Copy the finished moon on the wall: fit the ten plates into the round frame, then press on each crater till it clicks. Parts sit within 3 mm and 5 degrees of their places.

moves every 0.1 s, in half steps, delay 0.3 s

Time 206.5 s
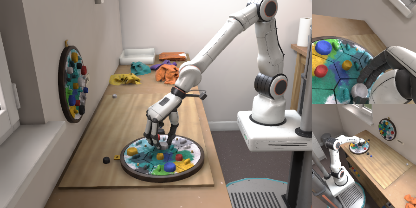C522 R499657532496600498412495452030t521540676i534592678m508592677r486561579l469559572e606539592

R504524502t503536488i497483495
R504512502
R504502502
R502500502
hold
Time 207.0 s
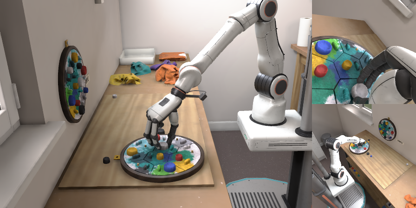C522 R499658532496600498412495452030t522540676i534592678m509592677r486561579l469559572e606539591

hold
R502500502t502518495i499491497m500492497
R502498502t500501500i500500501m500499500
Rt500499500i500501500m500501500
R502496502t500499500i500501500m500501500
R502492502t500499499i500501499m500502499
R502486502t500498500i499502500m500502500
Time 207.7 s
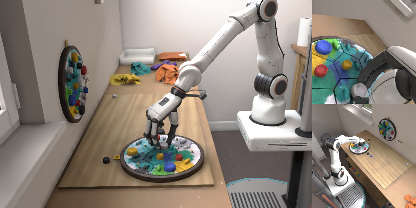C522 R499657532496600498412496452032t522541677i535594679m509593678r486561579l469559572e606539592

R499472508t500492500i499508499m500508500r500498505l501498504
R492462521500504500500t500492500m500507500l500498505
R476466558500510500500t500494500r500498509l501498508
R461476593500516500500i500501500r500498507
R453488616500520500500r500501505l500500504
